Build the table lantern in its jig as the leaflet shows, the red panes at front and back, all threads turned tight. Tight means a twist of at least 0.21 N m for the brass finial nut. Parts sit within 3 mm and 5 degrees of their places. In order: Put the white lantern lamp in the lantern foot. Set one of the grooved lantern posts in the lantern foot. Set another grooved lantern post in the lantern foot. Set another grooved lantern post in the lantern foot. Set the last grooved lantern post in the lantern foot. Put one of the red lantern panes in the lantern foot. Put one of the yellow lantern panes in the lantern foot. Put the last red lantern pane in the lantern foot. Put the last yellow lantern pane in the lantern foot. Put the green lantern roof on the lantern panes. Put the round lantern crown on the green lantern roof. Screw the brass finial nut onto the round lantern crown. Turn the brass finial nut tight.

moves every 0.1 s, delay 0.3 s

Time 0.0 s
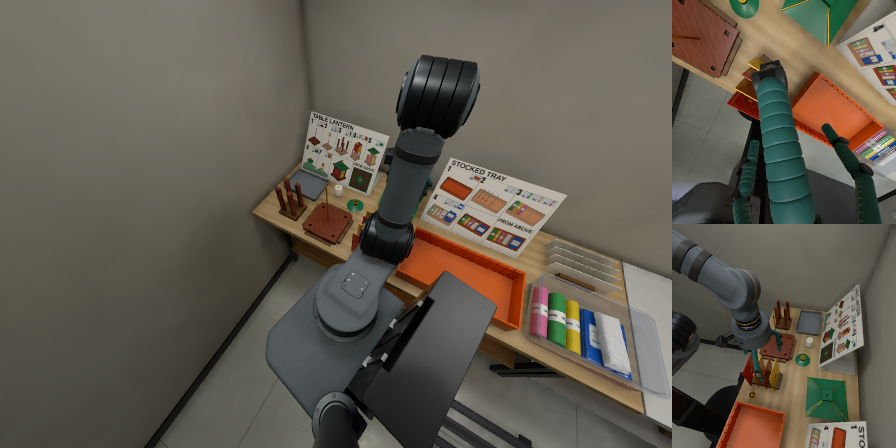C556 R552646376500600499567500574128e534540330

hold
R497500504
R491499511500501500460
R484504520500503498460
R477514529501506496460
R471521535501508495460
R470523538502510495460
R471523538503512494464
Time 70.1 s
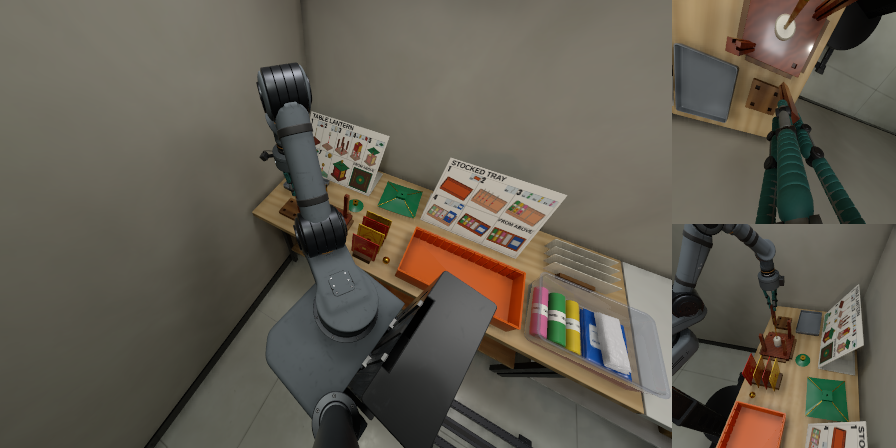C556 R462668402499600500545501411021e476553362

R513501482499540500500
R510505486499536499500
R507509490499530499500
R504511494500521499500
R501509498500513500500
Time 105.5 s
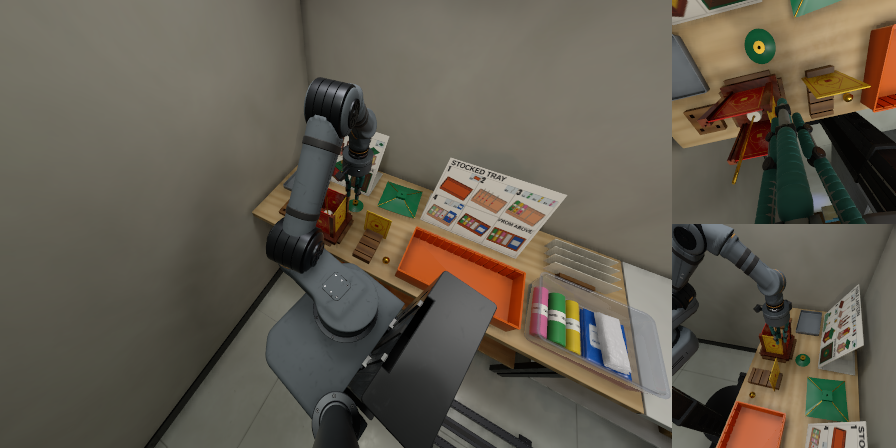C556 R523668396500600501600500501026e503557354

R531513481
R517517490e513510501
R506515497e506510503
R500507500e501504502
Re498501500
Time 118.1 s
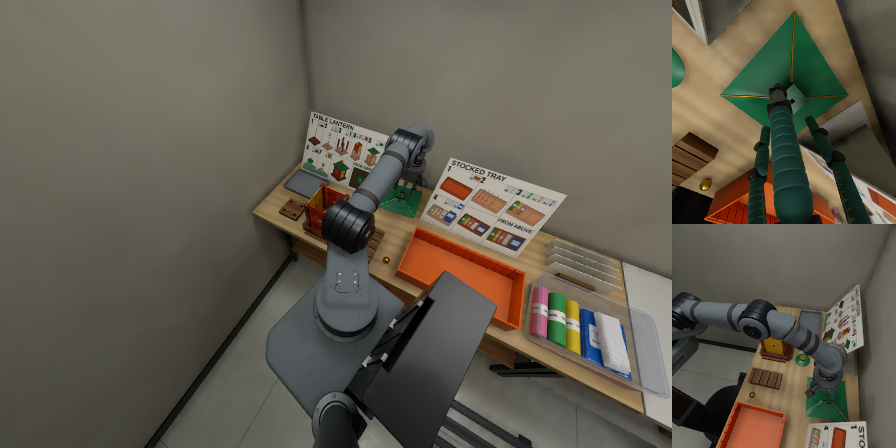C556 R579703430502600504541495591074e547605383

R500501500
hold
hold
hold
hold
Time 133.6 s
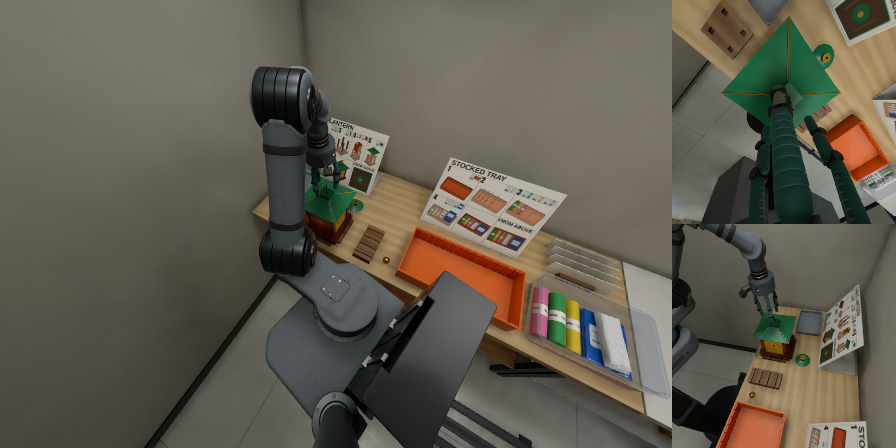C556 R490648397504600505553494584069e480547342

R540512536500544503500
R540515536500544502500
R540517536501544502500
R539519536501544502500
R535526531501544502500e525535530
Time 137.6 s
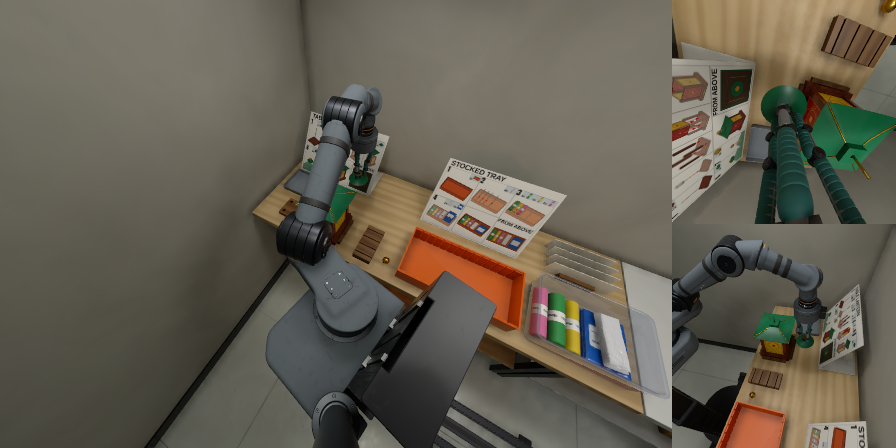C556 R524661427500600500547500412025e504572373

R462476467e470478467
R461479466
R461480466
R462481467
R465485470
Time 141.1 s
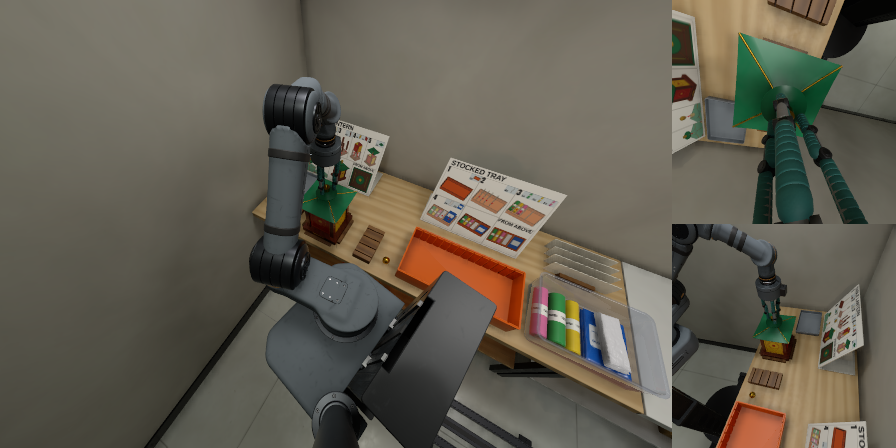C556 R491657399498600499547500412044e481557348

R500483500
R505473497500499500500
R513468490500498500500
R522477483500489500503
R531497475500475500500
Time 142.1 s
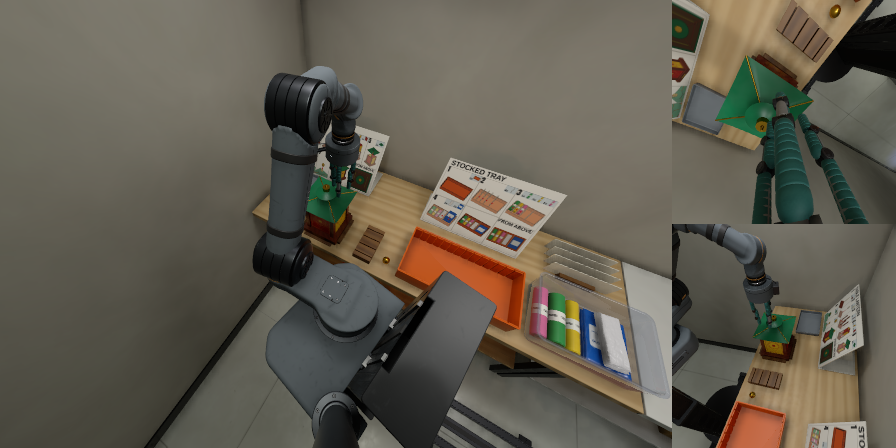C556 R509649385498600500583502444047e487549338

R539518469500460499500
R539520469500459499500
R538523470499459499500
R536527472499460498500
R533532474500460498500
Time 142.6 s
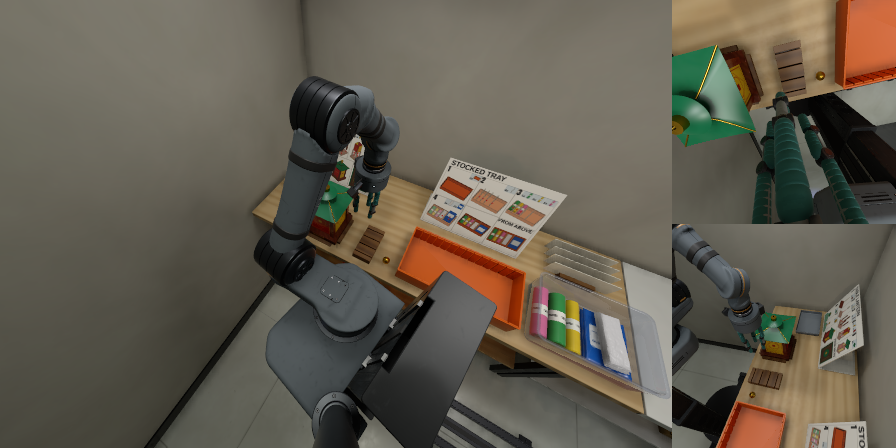C556 R530659368498600501599502516047e499549334

R530536476500460499500
R526540479500460499500
R521544484500464498500
R516546488500472498500
R511545491500483499500
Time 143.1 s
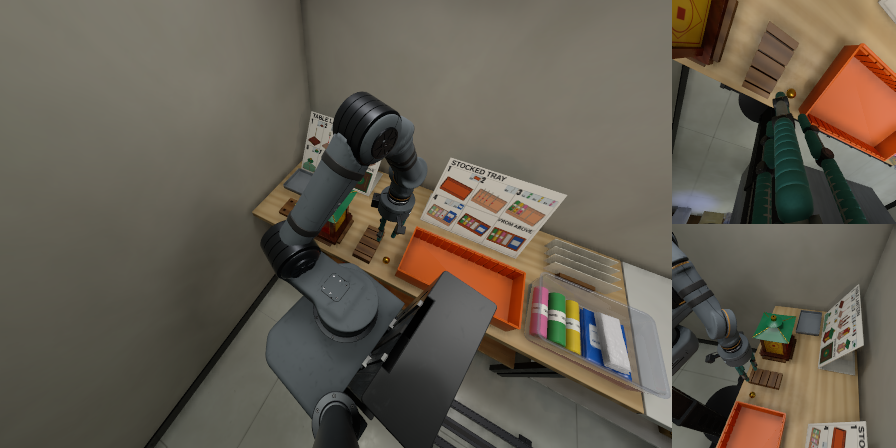C556 R547677355498600500561501579047e516558335

R508545494500493499500
R505539497
R502528499
R500516500
R500507501e499506500
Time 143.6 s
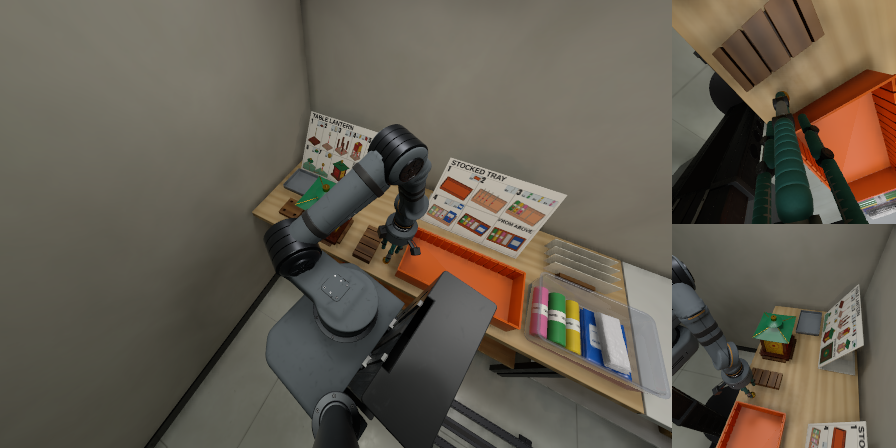C556 R552702350499600500536500593047e531574339

Re496503498
hold
hold
hold
R499510500
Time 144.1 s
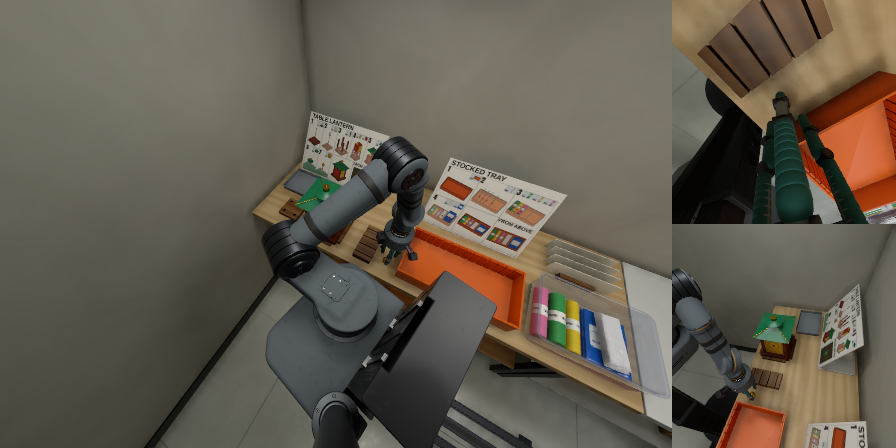C556 R553706350500600500537500593047e532578339

R497519500
R498522501
R500519501500500500473
R500511500
R500504500
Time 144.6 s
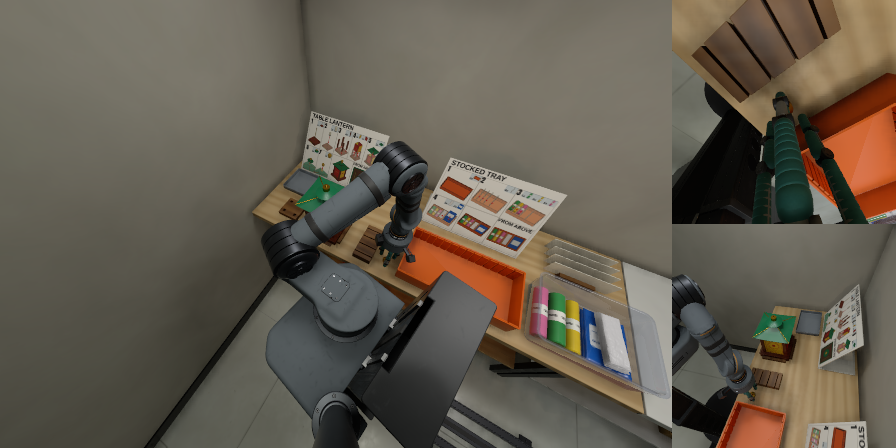C556 R552712350500600500537500593047e533583340

hold
R500500500
hold
hold
hold
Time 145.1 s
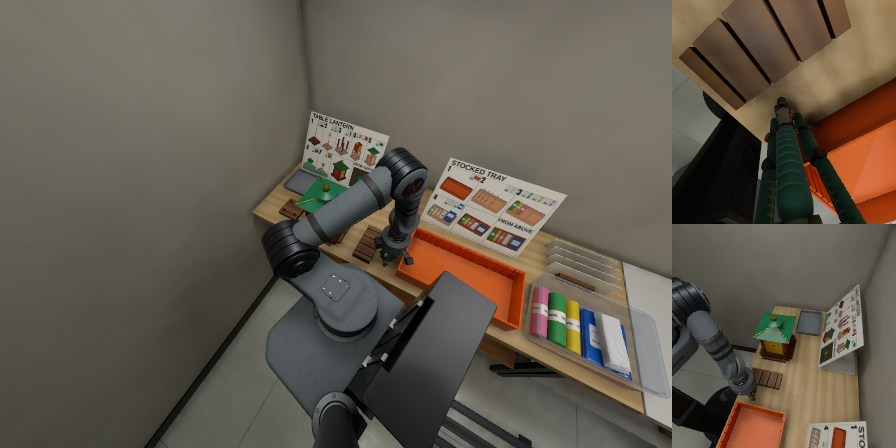C556 R552715350500600500537500593029e535586341

hold
R500488500
R499474501
R497460502
R494451504
R490447508
R486448512
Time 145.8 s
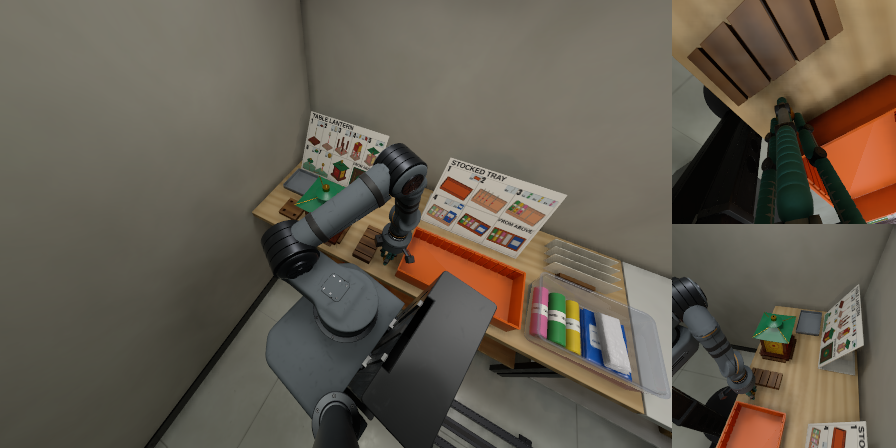C556 R551708350500600500537500593028e530577339

R480451516499498500500
R475454519499495501500
R471458523500490501500
R468462526500486501500
R464467528500481501500
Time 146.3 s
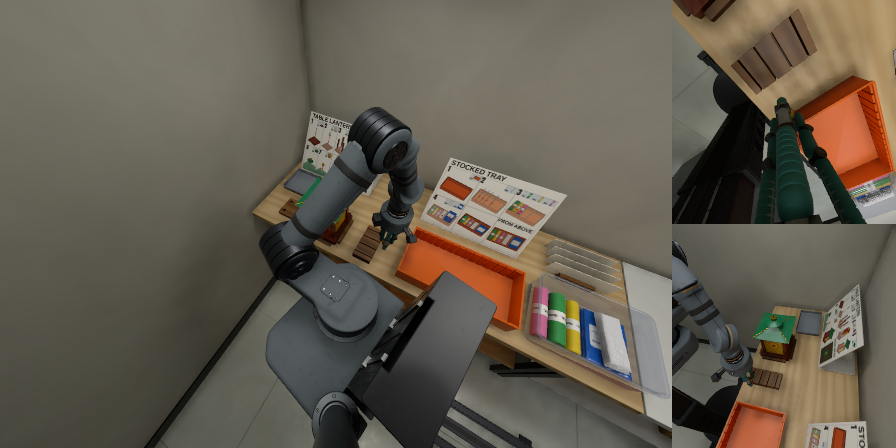C556 R544680356501600500535500594028e513558336

R462471530500479501500
R461474531500477500500
R460475532500476500500
R460476532500476501500
R460476532500476501500
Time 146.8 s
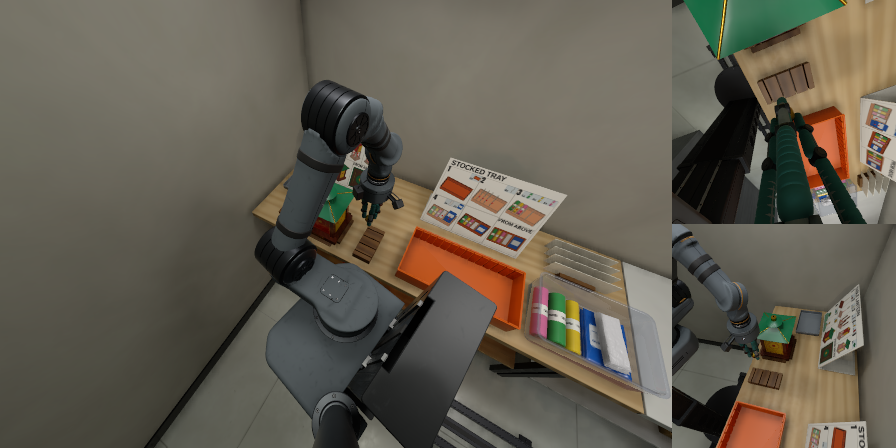C556 R526662371500600500504500600028e495550336

R461476532501478501500
R460476531501480501500
R461478530501484501500
R465482528500488501500
R476496520500493501500
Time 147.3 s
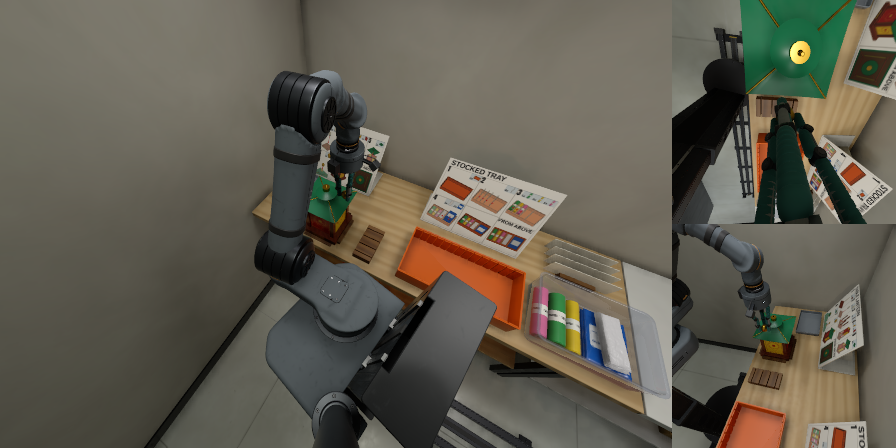C556 R505648388501600500461501592028e484548339

R487509511
R495509504
hold
hold
hold
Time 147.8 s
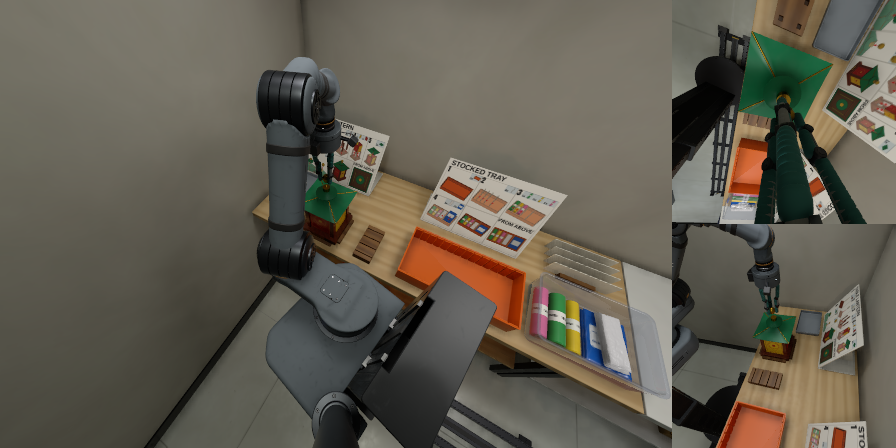C556 R491645398500600499448501585028e480550345

R500505500
R500509499
R501510499
R501509499
R500508500
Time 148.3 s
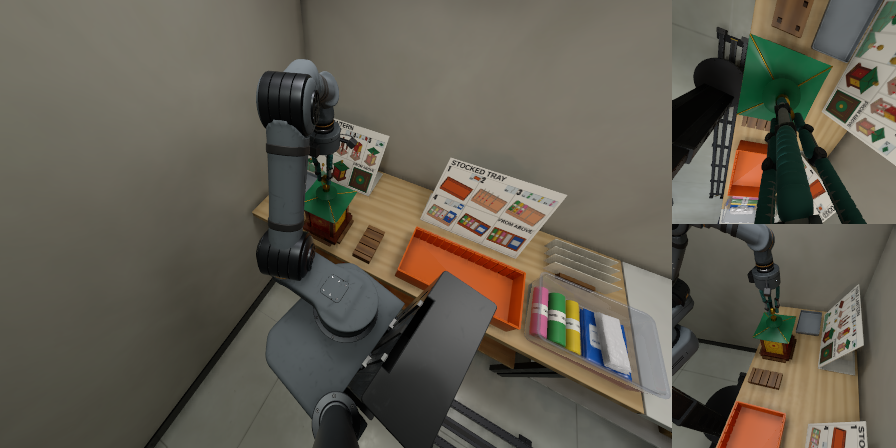C556 R491647399500600500448500585028e480551345

R500507500
R500504500
hold
R500501499
hold
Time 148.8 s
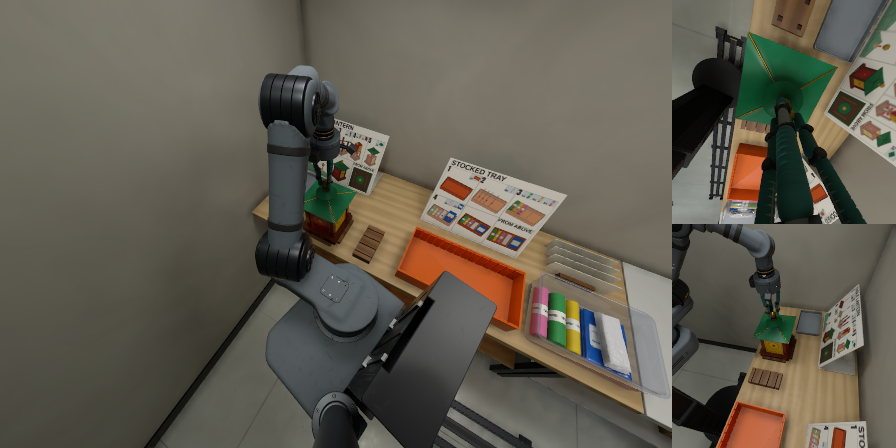C556 R491651399500600500448500585028e481552347

R500501499500501500500
R500501500500507500500e498504498
R500501500500517500500
R500501500500533500500
R500501500500547500500
R500501500500553500500
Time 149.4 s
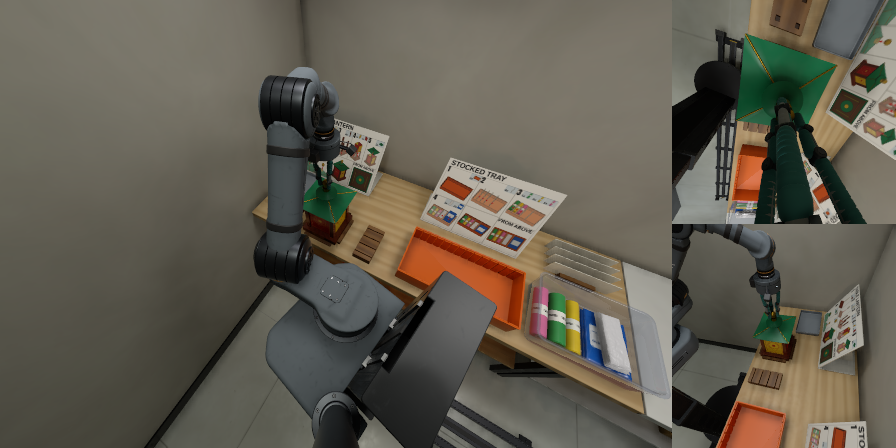C556 R491651399500600500459500591028e480553346

R500501500500554501500
R500501500500554501500
R500501500500555501500
R500501500500555501500
R500501500500554501500
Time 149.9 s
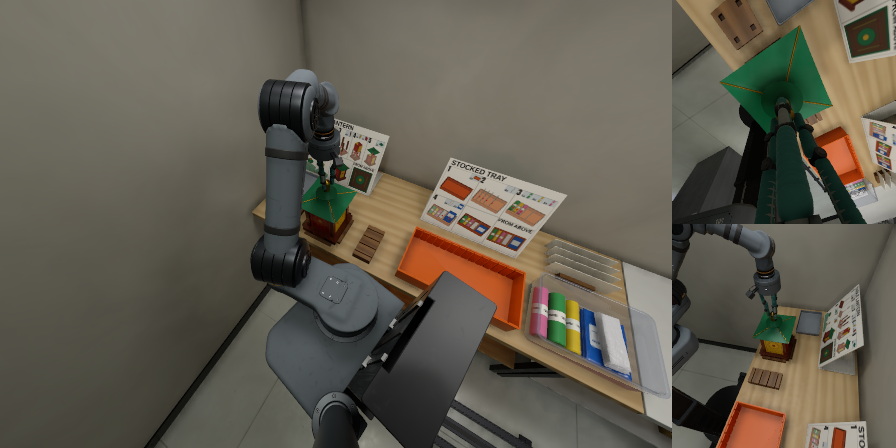C556 R491651399500600500549500587028e480554346

R500501500500554500500
R500501500500554501500e499506497
R500501500500554501500
R500501500500554500500
R500501500500554500500
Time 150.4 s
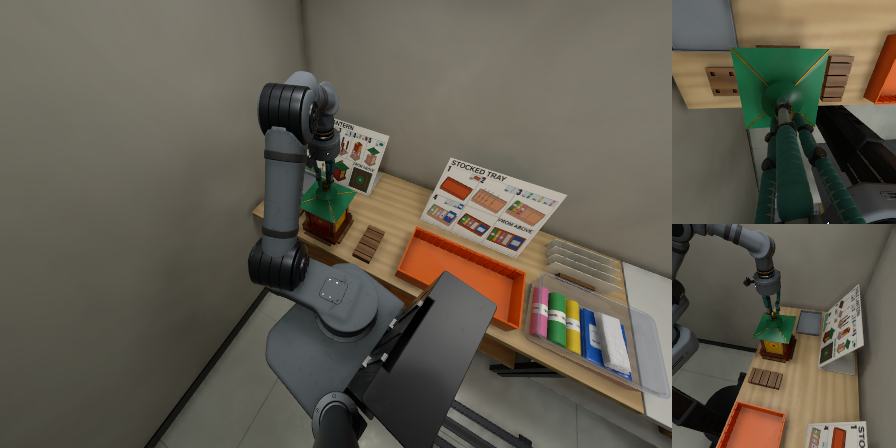C556 R491651398500600500600500503028e479556345

R500501500500554500500
R500501500500554500500
R500501500500554501500
R500501500500554501500
R500501500500554500500
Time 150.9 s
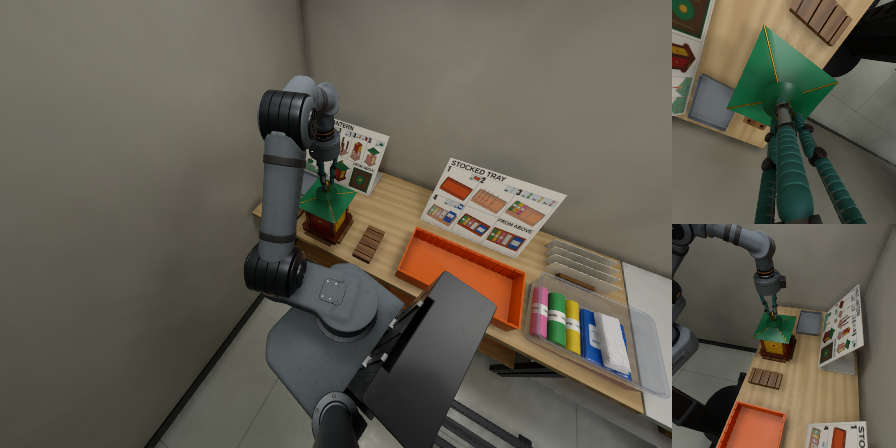C556 R491651399500600500555500417028e479558345

R500501500500554500500
R500500500500554501500e500506498
R500500500500554501500
R500500500500554500500
R500500500500555500500
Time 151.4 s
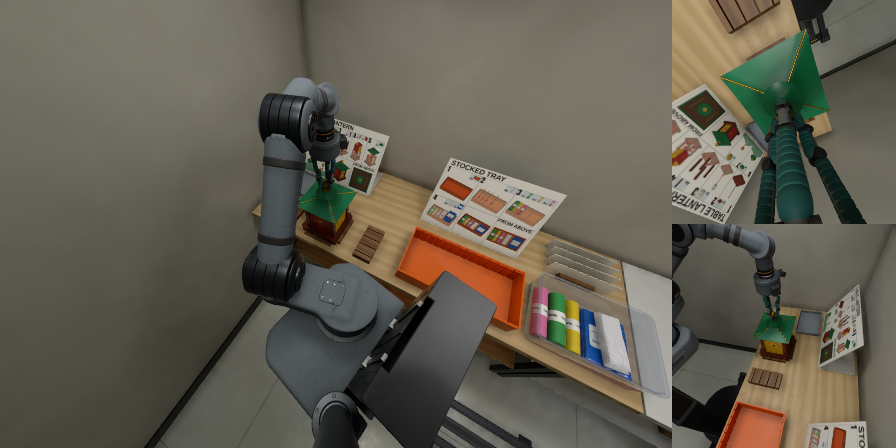C556 R491651398500600500459500409028e479559344

R500500500500555501500
R500500500500554501500
R500500500500551500500
R500500500500535500500
R500500500500519501500
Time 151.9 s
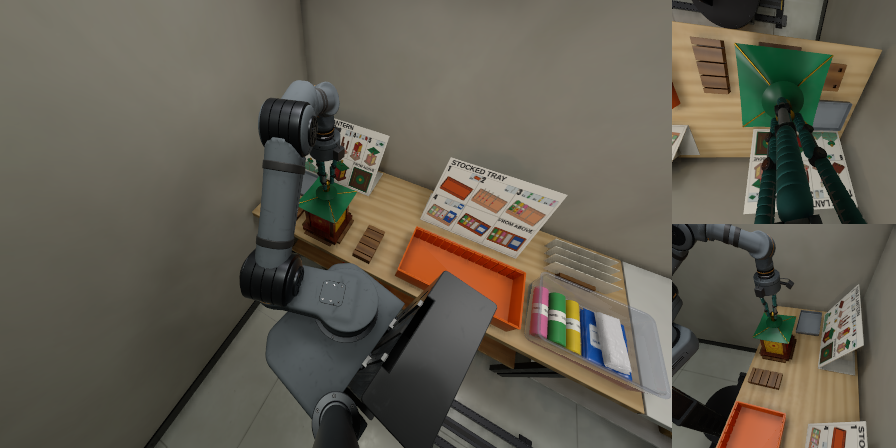C556 R491651399500600500401500488028e479560344

R500500500500511500500
R500500500500509500500
R500500500500509500500
R500500500500510500500
R500500500500510500500
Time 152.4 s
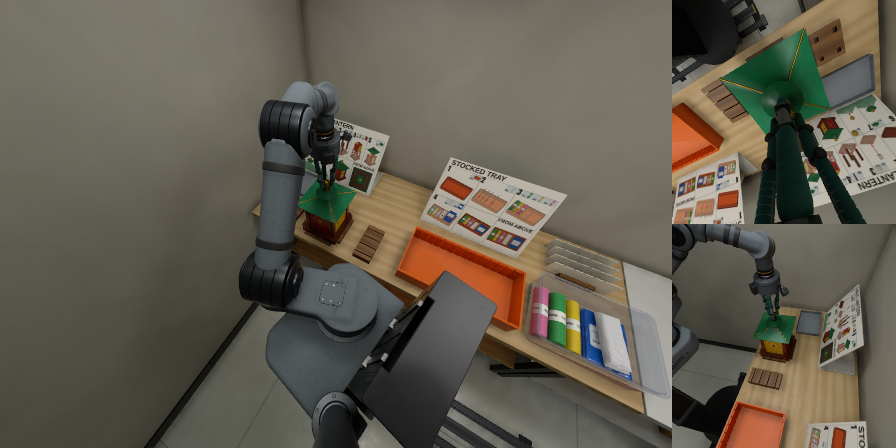C556 R491651399500600500404500528028e478561343

R500500500500509500500e501506499
R500500500500509500500e500511498
R500500501500509500500e500520495
R500500500500509500510e502537495
R499500500500508500508e502539494
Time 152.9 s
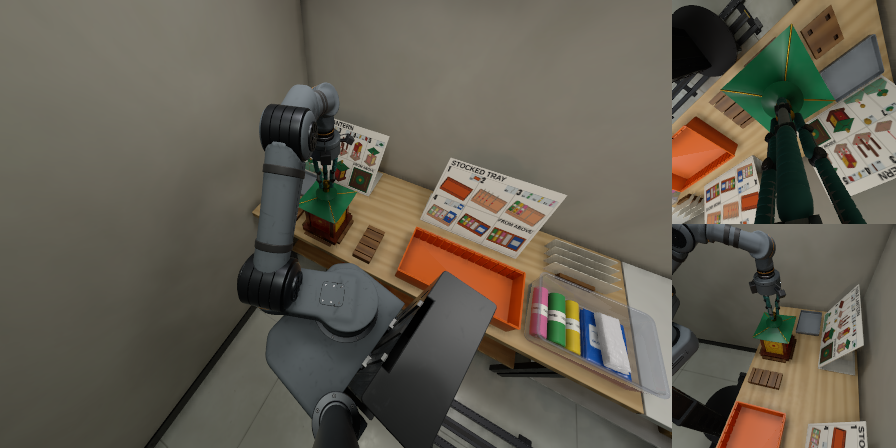C556 R491652399500600500411500545028e478564343

R500501499501505500500e503530497
R500502500500488500500
R500501500500465500500
R500500500500451500500e500496500
R500500500500447500500
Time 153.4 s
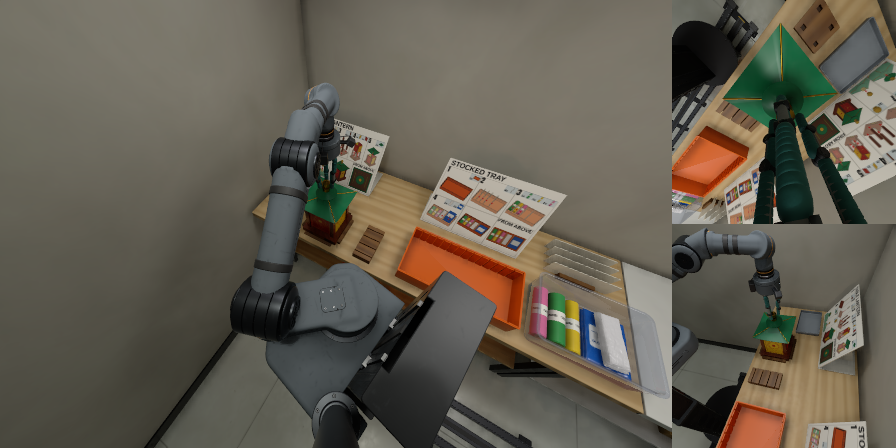C556 R491652399500600500412500548037e479578341

R500500500500447500500
R500500501501447500500
R500500501501447499500
R500499499501447499500e499496498
R499500499500447500500
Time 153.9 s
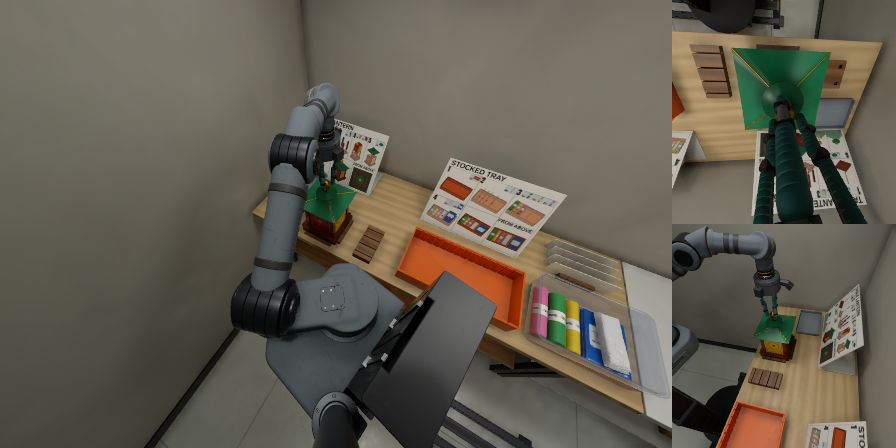C556 R491652399499600500410499456037e479575341

R500500500500447500500
R500500501500448500500
R500500500500448500500
R500500500500447499500e499497501
R501500500500447499500
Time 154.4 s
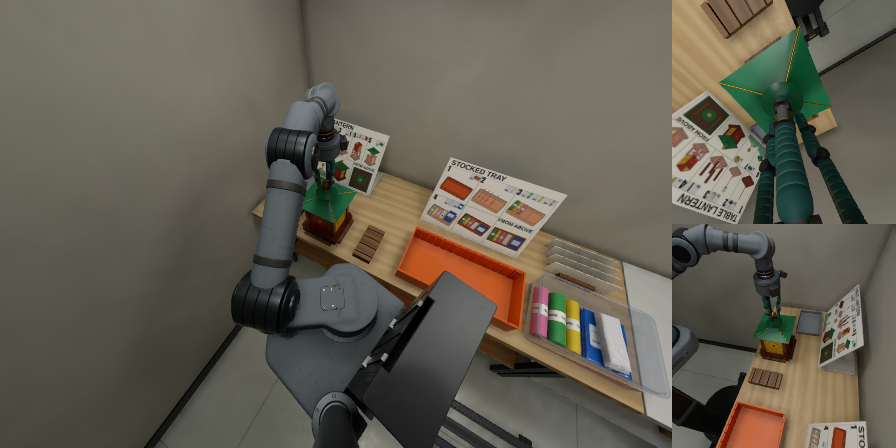C556 R491651398500600500488500401037e479572341

R500500500500447500500
R500500500500447500500
R500500500500448500500e500498500
R500500500500448500500
R500500500500447500500
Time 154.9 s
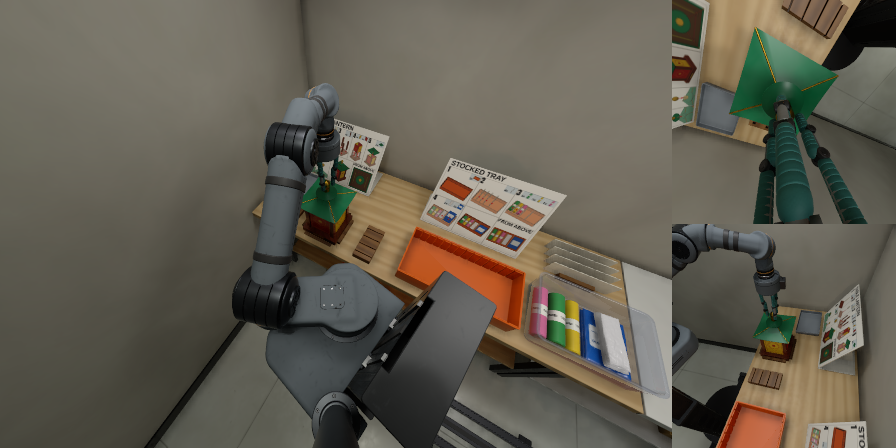C556 R491652398500600500577500436037e479570342

R500500501500447500500
R500500500500448500500
R500500500500447500500e500498500
R500500499500447500500
R500500499500448499500
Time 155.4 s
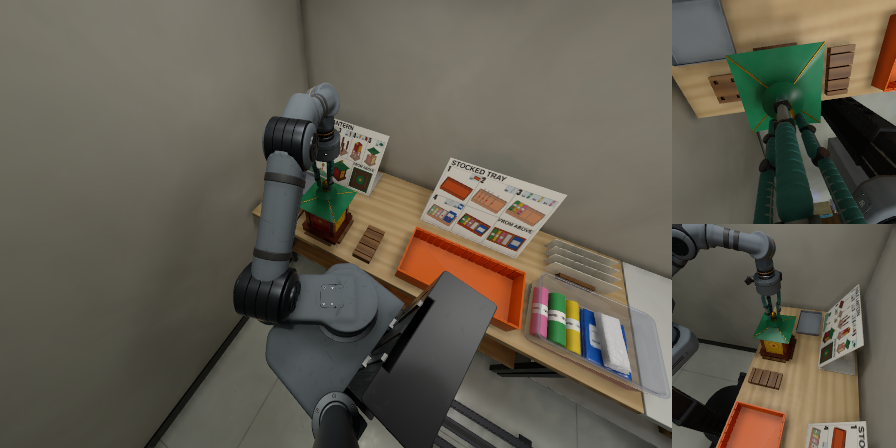C556 R491652399500600500596500529037e479567342

R500500500500448499500
R500500501500447500500e500497500
R500500500500447500500
R501500500500448500500
R500500500500463500500
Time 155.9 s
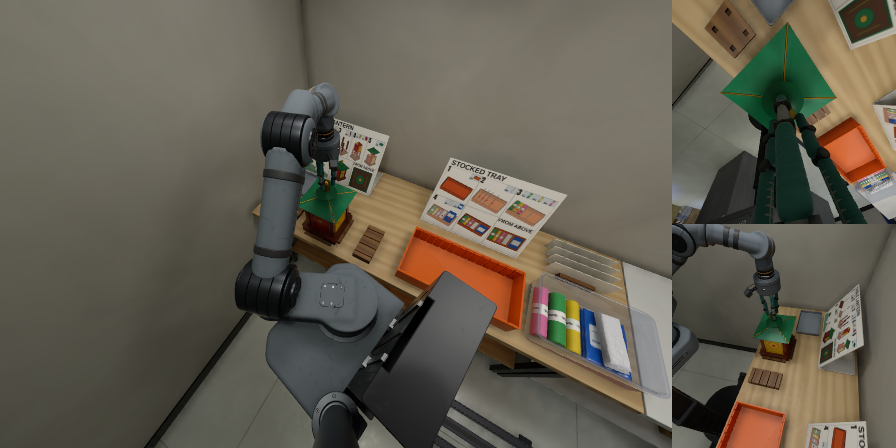C556 R491651399500600500528500596037e479565342

R500500500500484500500
hold
hold
R500500500500508500488
R500501501500518500500e500505499
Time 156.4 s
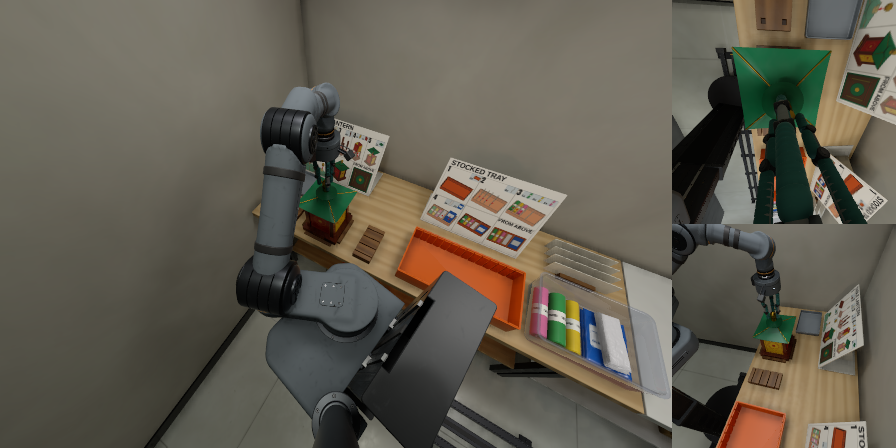C556 R491652398499600500475500597037e479564343

R500501500500533500500
R500500499500546500500
R500500500500551500500
R500499500500552500500
R500499500500552501495e501506498
